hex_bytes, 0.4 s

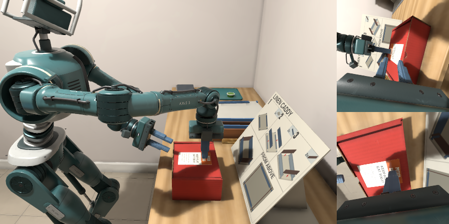R 117 485 742, 0 100 -1, 100 0 -4, 0. L -11 463 772, 89 31 -32, -32 95 4, 27. Base. Camera 587, -1 40 92, 100 2 0

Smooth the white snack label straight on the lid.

8046A18BA800800800FEE64385F6237FB80F8048B6800800800
